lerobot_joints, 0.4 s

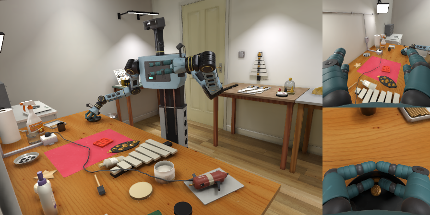R joints -42 19 56 88 79 -40 42, 216 -665 16, 67 -32 -67, -43 -90 0, 0, tips 19 -8 108, 19 7 108, -19 12 109, -19 -11 109. L joints 49 40 -5 80 -57 90 -143, 528 228 481, 13 -99 -7, -99 -12 -3, 112, tips 19 66 131, 19 -66 131, -19 -66 131, -19 66 131. Torso joints 756. Base. Camera 1319 653 568, -84 -45 -29, -45 89 -7
{"right_j1.pos": -42.0, "right_j2.pos": 18.6, "right_j3.pos": 55.9, "right_j4.pos": 88.0, "right_j5.pos": 78.6, "right_j6.pos": -39.7, "right_j7.pos": 42.4, "right_grip.pos": 0, "right_thumb_x.pos": 18.5, "right_thumb_y.pos": -7.6, "right_thumb_z.pos": 108.4, "right_index_x.pos": 18.6, "right_index_y.pos": 6.9, "right_index_z.pos": 108.1, "right_middle_x.pos": -18.6, "right_middle_y.pos": 11.6, "right_middle_z.pos": 108.8, "right_ring_x.pos": -18.6, "right_ring_y.pos": -11.5, "right_ring_z.pos": 108.9, "left_j1.pos": 49.3, "left_j2.pos": 40.4, "left_j3.pos": -5.2, "left_j4.pos": 79.5, "left_j5.pos": -57.0, "left_j6.pos": 89.6, "left_j7.pos": -143.5, "left_grip.pos": 100, "left_thumb_x.pos": 18.6, "left_thumb_y.pos": 66.1, "left_thumb_z.pos": 131.0, "left_index_x.pos": 18.6, "left_index_y.pos": -66.1, "left_index_z.pos": 131.0, "left_middle_x.pos": -18.6, "left_middle_y.pos": -66.1, "left_middle_z.pos": 131.0, "left_ring_x.pos": -18.6, "left_ring_y.pos": 66.2, "left_ring_z.pos": 131.0, "t1.pos": 755.5, "forward.pos": 0.0, "left.pos": 0.0, "turn_left.pos": 0.0}

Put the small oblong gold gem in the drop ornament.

{"right_j1.pos": -44.4, "right_j2.pos": 18.5, "right_j3.pos": 57.8, "right_j4.pos": 92.6, "right_j5.pos": 77.3, "right_j6.pos": -41.2, "right_j7.pos": 46.7, "right_grip.pos": 0, "right_thumb_x.pos": 18.5, "right_thumb_y.pos": -7.5, "right_thumb_z.pos": 108.2, "right_index_x.pos": 18.6, "right_index_y.pos": 6.4, "right_index_z.pos": 107.5, "right_middle_x.pos": -18.6, "right_middle_y.pos": 8.6, "right_middle_z.pos": 107.2, "right_ring_x.pos": -18.6, "right_ring_y.pos": -8.4, "right_ring_z.pos": 107.3, "left_j1.pos": 49.3, "left_j2.pos": 40.4, "left_j3.pos": -5.2, "left_j4.pos": 79.6, "left_j5.pos": -57.0, "left_j6.pos": 89.6, "left_j7.pos": -143.4, "left_grip.pos": 100, "left_thumb_x.pos": 18.6, "left_thumb_y.pos": 66.1, "left_thumb_z.pos": 131.0, "left_index_x.pos": 18.6, "left_index_y.pos": -66.2, "left_index_z.pos": 131.0, "left_middle_x.pos": -18.6, "left_middle_y.pos": -66.2, "left_middle_z.pos": 131.0, "left_ring_x.pos": -18.6, "left_ring_y.pos": 66.2, "left_ring_z.pos": 131.0, "t1.pos": 755.5, "forward.pos": -0.1, "left.pos": -0.2, "turn_left.pos": 0.0}
